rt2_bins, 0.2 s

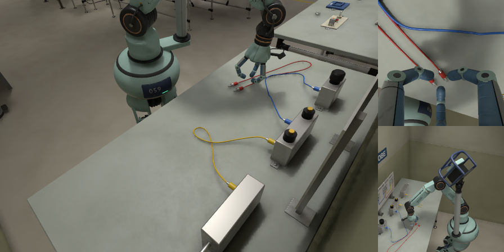R 328 316 910, -5 -19 -98, 54 -83 13, 30, tips 0 -23 132, 20 11 133, -20 12 132. Camera 941 -205 1430, -66 26 -71, 42 90 -6

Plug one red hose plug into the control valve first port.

0 123 120 118 130 129 111 201 128 128 128 128 128 128 128 128 128
